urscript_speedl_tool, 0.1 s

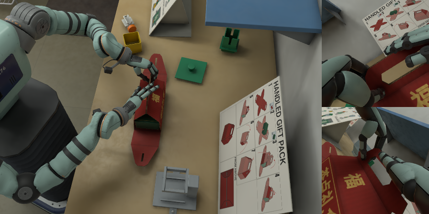R -84 986 589, 37 86 36, 61 -51 60, 27, tips 47 87 62, 22 125 76, 4 130 84. L -60 961 684, 31 91 -28, -94 33 1, 1, tips 13 -36 102, 17 -49 104, 4 -50 104. Base. Camera 1090, -2 86 51, 100 2 0

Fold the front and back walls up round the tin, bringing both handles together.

speedl(in_tool([0.000, 0.000, 0.000, 0.00, 0.00, 0.00]), a=5) # right
rq_move(181) # right
set_thumb([0.000, 0.000, 0.000]) # right
set_index([0.000, -0.015, 0.007]) # right
set_middle([0.000, 0.000, 0.000]) # right
speedl(in_tool([0.000, 0.000, 0.000, 0.00, 0.00, 0.00]), a=5) # left
rq_move(240) # left
set_thumb([-0.003, 0.027, 0.003]) # left
set_index([0.000, -0.012, 0.001]) # left
set_middle([-0.004, -0.011, 0.000]) # left
set_base([0.000, 0.000, 0.00])
